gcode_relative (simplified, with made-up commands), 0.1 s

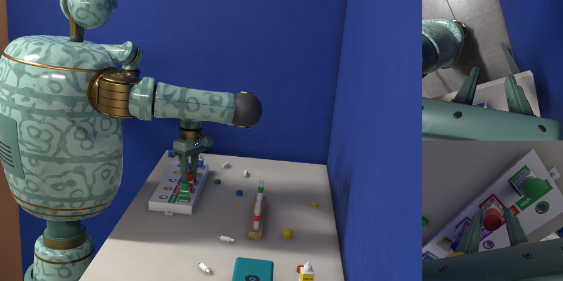R 355 -136 81, 0 -1 -100, -97 -26 0, 35. L 400 301 176, 0 1 -100, 98 21 0, 40. Base. Camera -622 -1439 731, 60 74 -31, 79 -62 5

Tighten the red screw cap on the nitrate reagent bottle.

T1 G91 G1 X0.1 Y0.4 Z-0.1 A0.0 B0.0 C2.6 S35.3
